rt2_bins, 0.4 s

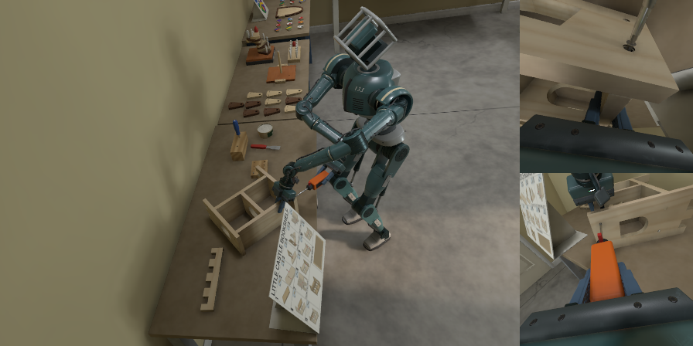R 426 182 106, 88 18 -44, 20 -98 1, 42. L 686 236 105, 49 10 -87, -21 98 0, 18. Base. Camera 1013 1298 1386, -19 -71 -68, -90 40 -17

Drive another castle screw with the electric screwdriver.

0 128 128 128 128 128 128 180 128 128 128 128 128 128 252 128 128 128
